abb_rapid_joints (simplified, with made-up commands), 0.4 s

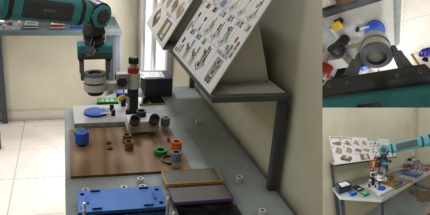R joints -20 0 101 9 72 -54, 639 242 156, 8 19 -98, -95 31 -1, 72. Camera 51 -1216 637, 47 81 -35, 87 -49 4
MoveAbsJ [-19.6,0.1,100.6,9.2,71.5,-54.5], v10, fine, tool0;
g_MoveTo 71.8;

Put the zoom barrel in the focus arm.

MoveAbsJ [-19.6,0.0,101.2,9.3,70.8,-54.6], v20, fine, tool0;
g_MoveTo 61.4;
